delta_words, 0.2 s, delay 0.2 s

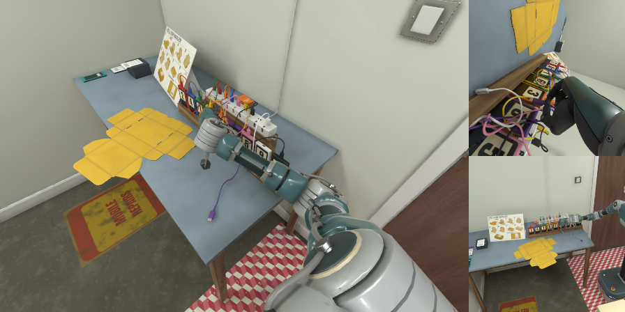R -45 482 624, 54 45 71, -81 5 59, 0, tips 18 38 106, 19 53 108, 6 45 64, -10 43 57, -22 42 52. Base. Head -41 46. Camera 1445, 0 72 69, 100 0 0

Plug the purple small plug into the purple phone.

R right 31 up 37 away 28 tipaway 1 ccw 15 tipleft 3 open 1t501508496i501492496m500500499r500500499l500500499 B500500500
